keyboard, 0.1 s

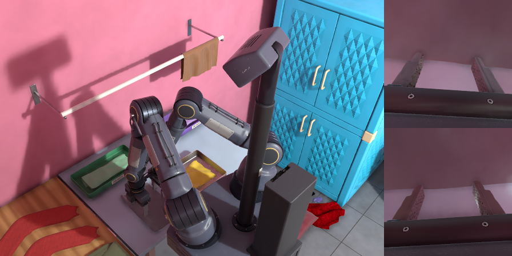R -114 1310 1103, 0 100 0, -69 0 72, 71. L -200 1310 1021, 1 100 -1, 69 -1 -72, 71. Base. Camera 1351, 1 65 76, 100 -2 0

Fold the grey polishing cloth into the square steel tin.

R> f5 e1 L> a1 f5 e1
